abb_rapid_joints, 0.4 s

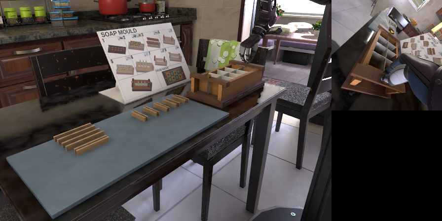R joints 16 112 -129 88 59 66 14, 11 -536 876, 0 0 -100, 98 21 0, 1, tips 13 34 104, 15 45 106, 3 51 105, -11 45 101, -23 44 92. Torso joints 672. Base. Camera 719 471 1166, -27 -87 -42, -96 30 -1
MoveAbsJ [16.0,111.7,-128.5,88.2,58.9,65.8,14.3], vmax, fine, tool0;
g_MoveTo 1.2;
Set_thumb [12.9,34.2,104.3];
Set_index [14.6,45.2,105.8];
Set_middle [2.9,50.9,105.2];
Set_ring [-10.5,45.1,101.4];
Set_little [-22.6,43.9,91.9];
Set_torso [672.4];
Set_base [0.0,0.0,0.0];

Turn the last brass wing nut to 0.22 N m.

MoveAbsJ [20.8,119.3,-127.8,107.6,91.4,48.4,17.4], vmax, fine, tool0;
g_MoveTo 0.0;
Set_thumb [15.2,55.9,94.4];
Set_index [16.7,31.5,100.6];
Set_middle [3.2,44.9,102.2];
Set_ring [-9.6,42.7,100.9];
Set_little [-23.1,44.8,91.9];
Set_base [0.0,-0.1,0.0];
